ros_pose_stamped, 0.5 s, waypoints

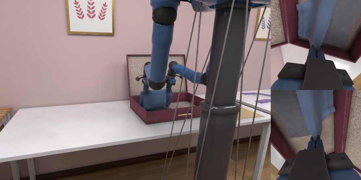R 547 -93 190, 26 0 -97, 97 0 26, 8. L 547 111 189, 26 -1 -96, -96 1 -26, 12. Base. Camera -757 638 566, 92 -31 -25, -32 -95 2
right_pose: {position: {x: 0.5469, y: -0.0925, z: 0.1895}, orientation: {x: 0.702, y: 0.700, z: 0.093, w: 0.090}}
right_gripper: {position: 0.0080}
left_pose: {position: {x: 0.5473, y: 0.1114, z: 0.1886}, orientation: {x: -0.699, y: 0.703, z: -0.095, w: 0.092}}
left_gripper: {position: 0.0116}
base: {forward: 0.0000, left: 0.0000, turn_left: 0.000}

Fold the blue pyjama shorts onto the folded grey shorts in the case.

right_pose: {position: {x: 0.5280, y: -0.0929, z: 0.1806}, orientation: {x: 0.702, y: 0.700, z: 0.092, w: 0.090}}
right_gripper: {position: 0.0057}
left_pose: {position: {x: 0.5286, y: 0.1111, z: 0.1804}, orientation: {x: -0.699, y: 0.703, z: -0.095, w: 0.091}}
left_gripper: {position: 0.0061}
base: {forward: -0.0001, left: 0.0002, turn_left: 0.000}
